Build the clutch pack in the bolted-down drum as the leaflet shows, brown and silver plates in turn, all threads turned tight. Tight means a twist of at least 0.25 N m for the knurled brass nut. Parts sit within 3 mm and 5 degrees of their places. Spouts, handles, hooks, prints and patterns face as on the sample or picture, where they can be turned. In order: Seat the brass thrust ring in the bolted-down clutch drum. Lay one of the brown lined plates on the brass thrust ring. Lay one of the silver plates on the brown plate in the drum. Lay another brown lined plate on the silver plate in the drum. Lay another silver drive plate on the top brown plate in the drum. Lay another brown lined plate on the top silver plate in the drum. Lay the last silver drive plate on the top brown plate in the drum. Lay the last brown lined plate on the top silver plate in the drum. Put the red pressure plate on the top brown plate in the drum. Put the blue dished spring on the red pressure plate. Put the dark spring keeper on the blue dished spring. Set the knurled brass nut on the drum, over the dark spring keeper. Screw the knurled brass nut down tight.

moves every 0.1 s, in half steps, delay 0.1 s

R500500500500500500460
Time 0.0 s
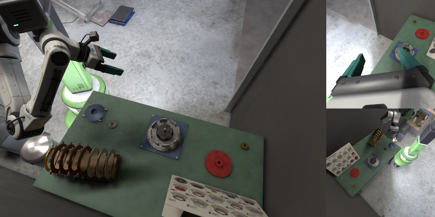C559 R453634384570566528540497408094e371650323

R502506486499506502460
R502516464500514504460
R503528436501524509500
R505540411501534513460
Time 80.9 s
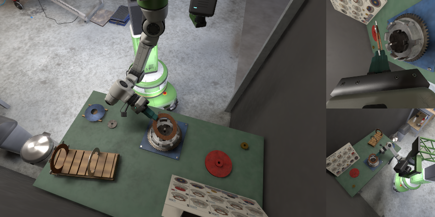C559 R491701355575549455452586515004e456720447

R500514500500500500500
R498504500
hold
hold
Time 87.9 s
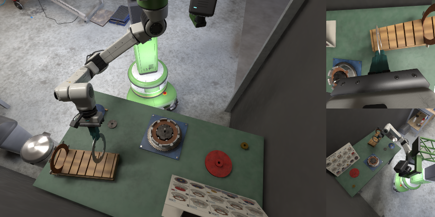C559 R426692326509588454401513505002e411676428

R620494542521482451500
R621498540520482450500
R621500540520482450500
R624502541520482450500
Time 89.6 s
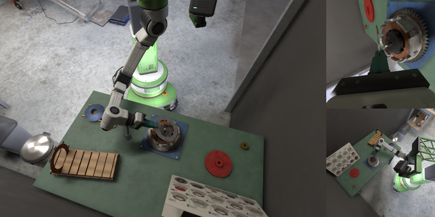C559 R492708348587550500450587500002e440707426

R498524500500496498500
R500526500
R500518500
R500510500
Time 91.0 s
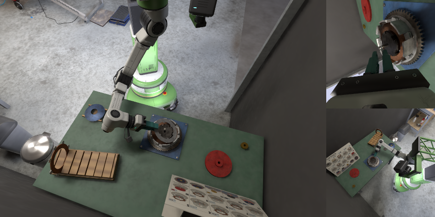C559 R492713348587550501450587499016e441708426

R475502500
R461492500
R456476499498500500500
R439466495496504507500
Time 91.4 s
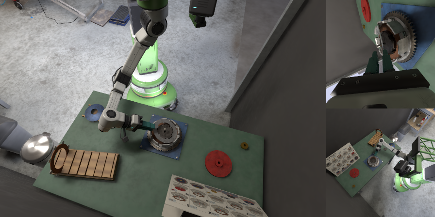C559 R486712348587550501450587499016e440707426

R412466487490508519500e439454503
R388472481486510528500e426442508
R377480477485512533500
R376486475484514535500
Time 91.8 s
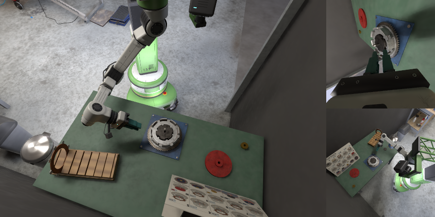C559 R467706345578562492438578496016e428698427

R374486474482514535500
R374486474482514535500
R374484474484516535500
R374484474484516535500
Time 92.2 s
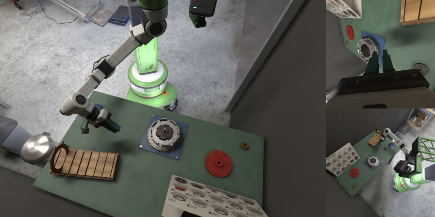C559 R440703339559577476420560495016e418688429

R372484474483514537500
R372482476483514537500
R372480476482514535500
R372482474482514535500
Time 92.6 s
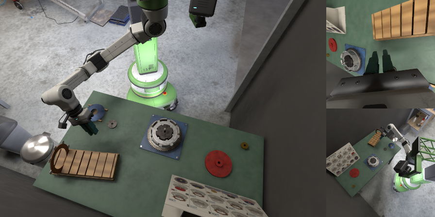C559 R413699334534586462407536498016e410678432

R372482474482514535500
R374482474484516535500
R374484474484516535500e491480498
R398496472486512528500
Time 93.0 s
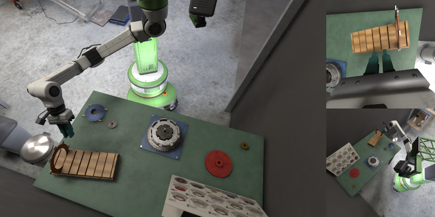C559 R386695329508586449401512505016e406670434

R439514470490506519500
R473522476
R492518485499502502500
hold
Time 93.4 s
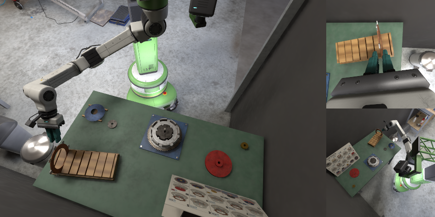C559 R374698324496583444400501509016e406669431

R503502497
hold
hold
hold
hold
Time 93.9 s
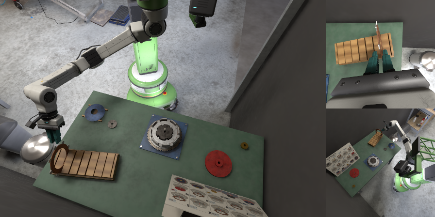C559 R374698323496583444400501509016e406669431

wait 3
R501516489
R499530482499500502500
R500536477
R500530482
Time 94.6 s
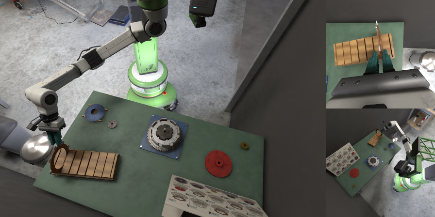C559 R374702321495583444400501509016e407670429

R501520487
hold
hold
hold
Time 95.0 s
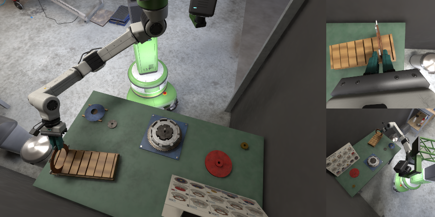C559 R374706318495583444400500509016e408671427

R500498500500500500484
hold
hold
hold
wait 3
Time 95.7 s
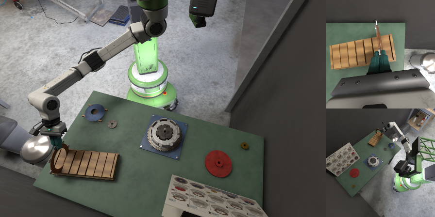C559 R374706318495583444400500509004e408671427

hold
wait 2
R500476516
R504450534
R515426552501500496500
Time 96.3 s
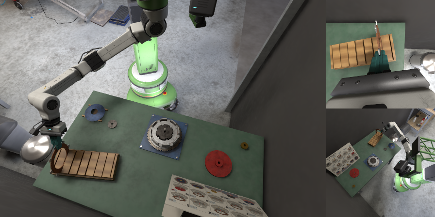C559 R374704319495583444400500509004e408671428

R535422557503500487500
R574444549505500470500
R607474539505498455500
R627494530507498447500
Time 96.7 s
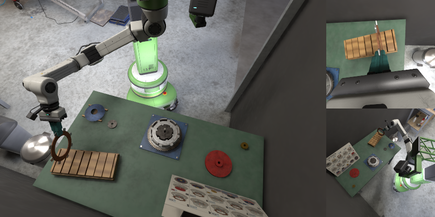C559 R382690330502584445401510510004e405669436

R629498530507498447500
R630500527506498451500e530556503
R631502527507498455500e536562503
R631504527506498457500
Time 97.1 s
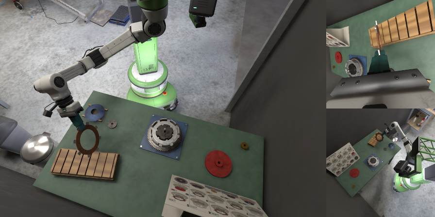C559 R409690336533580449411543510004e409678438

R629504528504498460500
R627504528505498464500
R626504526504498468500
R626504526505500470500
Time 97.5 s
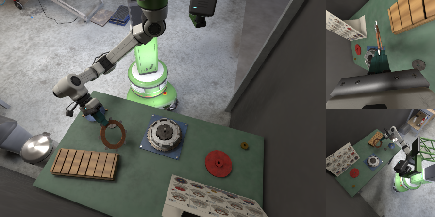C559 R435690342554569452426566512004e417691440

R626502526503500472500
R624502527502498477500
R622502525503498479500
R620502526503498481500
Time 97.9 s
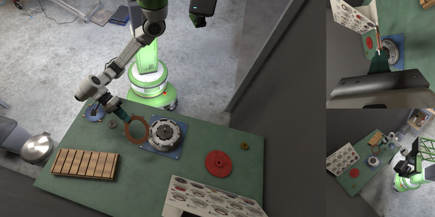C559 R461691348566559454440578514004e429704442

R618508526502500483500
R605534523501500487500
R585556518501500489500
R552560512
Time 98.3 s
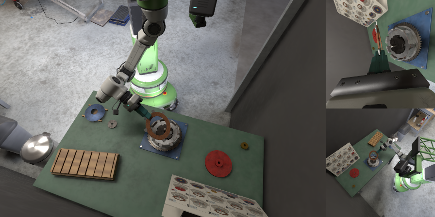C559 R486694353573551455449585515004e445715445

R522550505501498496500
R502532501
R498514500500500500500
hold
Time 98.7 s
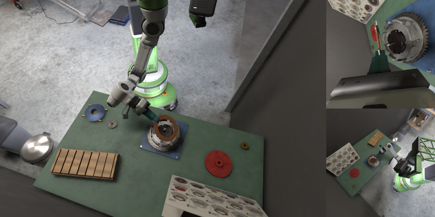C559 R493705354575549456453587515004e460721448

R500500502
hold
hold
hold
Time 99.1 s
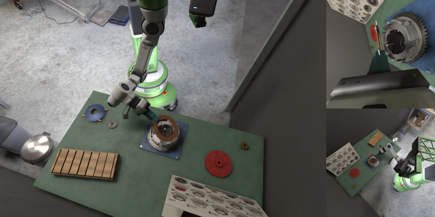C559 R493706355575549456452587515004e461722449

hold
R500498498
hold
hold
hold
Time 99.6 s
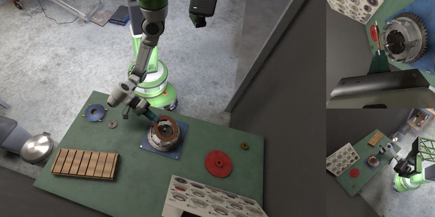C559 R493705354575549456452586515004e460722449

R500514502498500499500
R500528502
R502528501
R500520500
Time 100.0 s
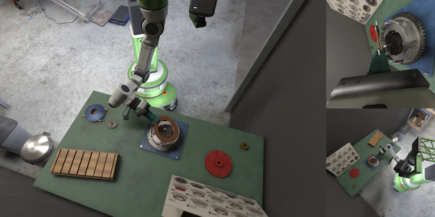C559 R493709355575548455453587514004e465723449

R500510500
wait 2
R500500500500500500540
R500500500500500500540
R500500500500500500540
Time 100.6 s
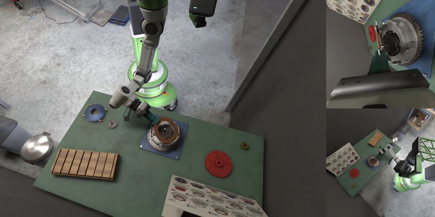C559 R493711354575548455453587514004e468724450

R500500500500500500540
R500500500500500500540
R500500502500500500540
R500498502500500500535
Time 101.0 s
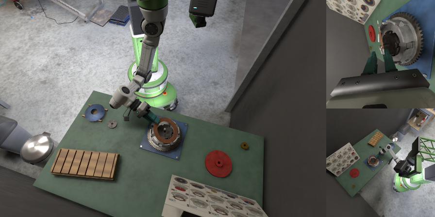C559 R493711354575548455453587514028e468724450

R500498500
hold
hold
R497500503
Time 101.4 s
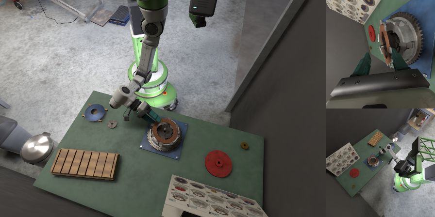C559 R493711355575548455453587514058e468724450

R484498508
R471496516
R464488519
R473478517499500502500
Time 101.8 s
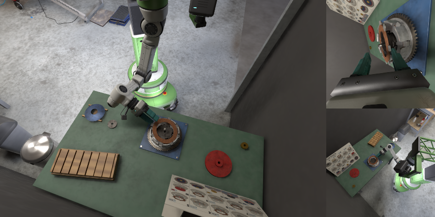C559 R489711357575548455453587515058e468724450

R508468498495494512500
R551464473489488523500
R585474454487482530500
R602490446484482533500
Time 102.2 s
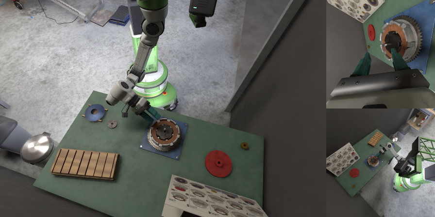C559 R493704354572555457442581507058e458721449

R609500442484482535500
R611504439482482535500
R610508437482482535500
R611512439484482535500
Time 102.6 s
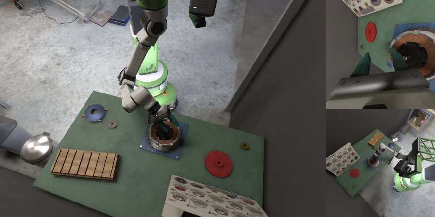C559 R516705342562567459424564490058e446711429

R609516440484482535500
R608520438482482535500
R606526438482482533500
R606530438484482533500
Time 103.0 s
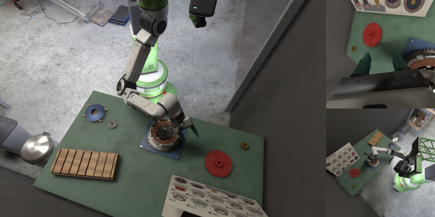C559 R539708329549577459413541472058e449699403

R604534439484482535500
R604538439484482535500
R601542442484482533500
R593546444485484531500
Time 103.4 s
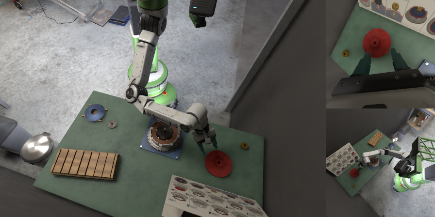C559 R561715316535583456411515457058e466686383

R566550459489490521500
R535550475495494512500
R511536487497498505500
R502518493
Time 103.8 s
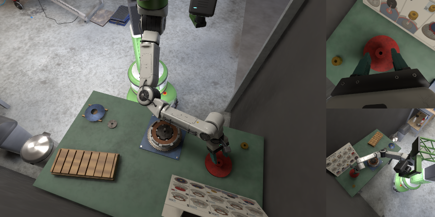C559 R573725309527584453413500450058e483679375

R500506500
hold
hold
hold
R505514495
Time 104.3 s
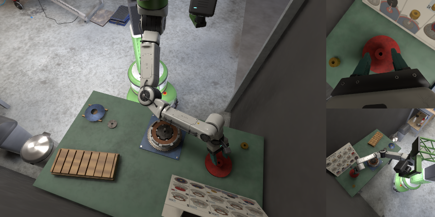C559 R573726308527584452413500450058e484680376

R510530491
R512540491
R508540490
R506532492
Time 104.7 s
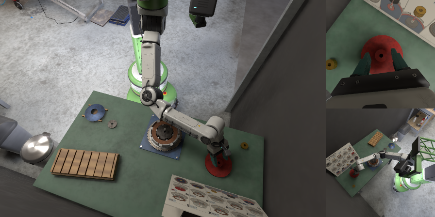C559 R575732307527584453413500450058e486681376

R503522495
R500510500
R500504500
hold
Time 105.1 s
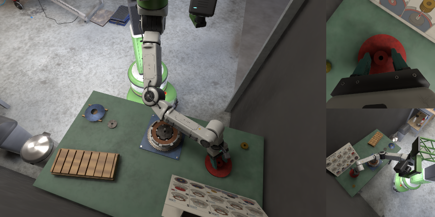C559 R575737306527584452413500450058e488682377

R500498500502500500500
hold
hold
R500500502500500500460
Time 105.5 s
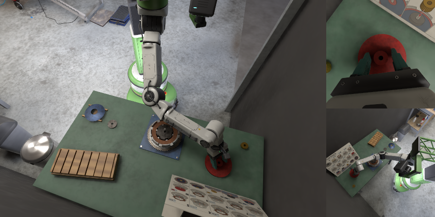C559 R575737306527584453413500450058e489682377

R500500500500500500460
R500500500500500500460
hold
R500498502500500500460
R500498500500500500460
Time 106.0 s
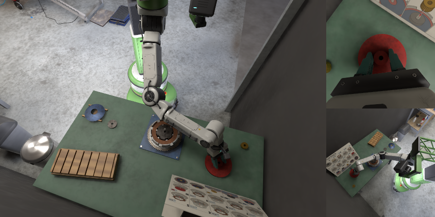C559 R575737306527584453413500450045e489682377

R500500500500500500462
hold
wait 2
R495470503
R484440508498502500500
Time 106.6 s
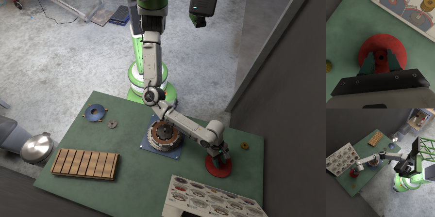C559 R575737306527584453413500450037e489682377

R452422524498508499500
R422426542500512500500
R402432553500514500500
R397438557500516500500
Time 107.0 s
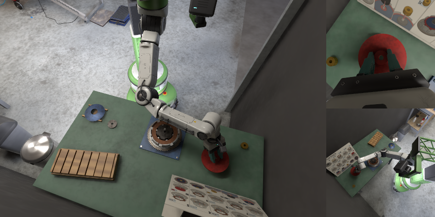C559 R566724311525584451411500455037e478681377

R393450558500518500500e412518536
R393454558502518500500
R391462560502516500500
R388466561500516500500
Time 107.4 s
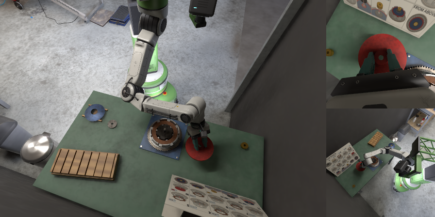C559 R545713323519584449406500466037e459684384

R386474564500518500500
R386480564500518500500
R386488564500518502500
R391494560502518501500
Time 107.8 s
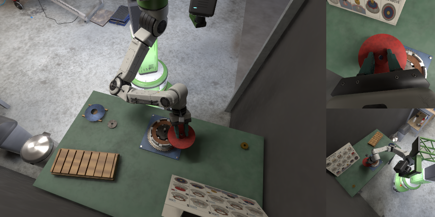C559 R524708334514584447403501476037e441688397

R419508547502514500500
R448520530500508500500
R475518515
R491510504
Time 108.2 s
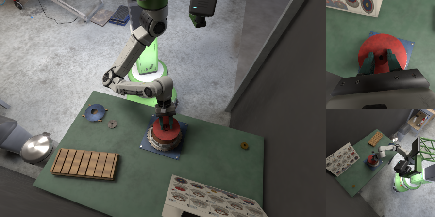C559 R504709345508584446401500486037e430691412

hold
hold
hold
R500504502
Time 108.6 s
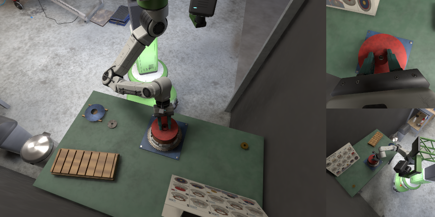C559 R503711346507584446401500487037e430692413

R501510504
R501516504
R500522502
R498536500
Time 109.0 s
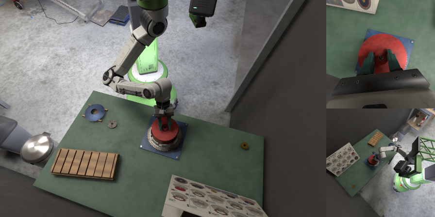C559 R503714346507584446401500487037e430693415

R500546500
R500540502
R499526502
hold
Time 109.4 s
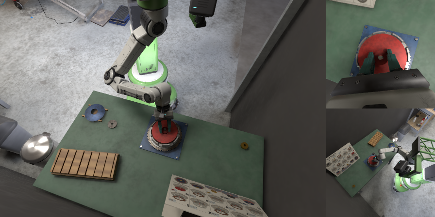C559 R503722346507584446401500487037e430696419

R500502500
hold
hold
R500498500
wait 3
R500500500500500500520
hold
hold
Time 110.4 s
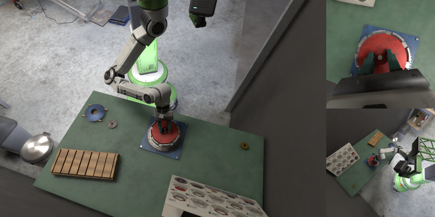C559 R503723346507584446401500487037e430696420

hold
hold
hold
R499490502
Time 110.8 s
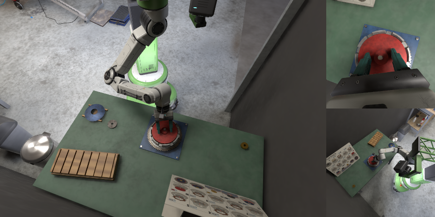C559 R503723346507584446401500487057e430696420

R494466510502500500500
R481456530505496503500
R457472566508490508500
R435494595511486512500
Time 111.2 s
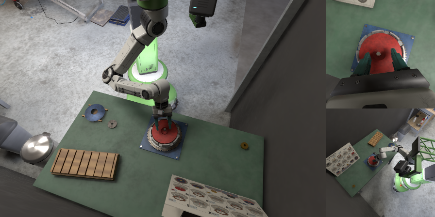C559 R501718349507585447401500486057e428694419

R418504601514484513500
R408508593514484513500
R397508584516482515500
R390508573516482515500e440430614
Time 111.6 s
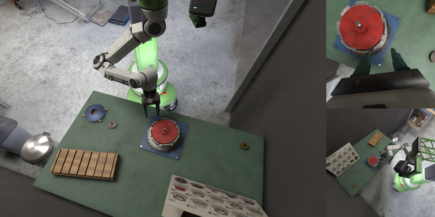C559 R483718371505590456404492473057e414686438

R383506558516482515500e452426611
R378506547516482515500e462422602
R373506538516482515500e470416588
R372506532516482515500e480422575
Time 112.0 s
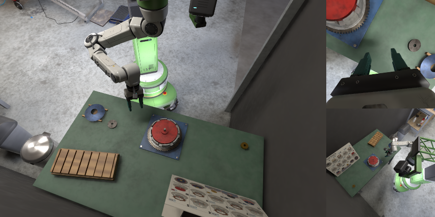C559 R458719382500594467410485459057e403671461

R371506528516482515500e487430563
R372506526514482515500e492436551
R372504526514482515500e494440543
R371504528514482515500e498446533
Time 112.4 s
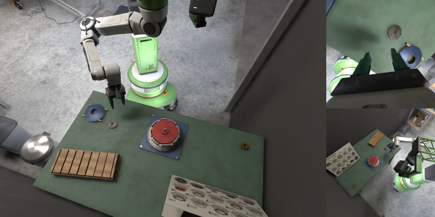C559 R431720388493597477418481446057e400656475

R371506528514482515500e500456525
R388514522514484513500
R427530512508490508500
R464536505503494505500
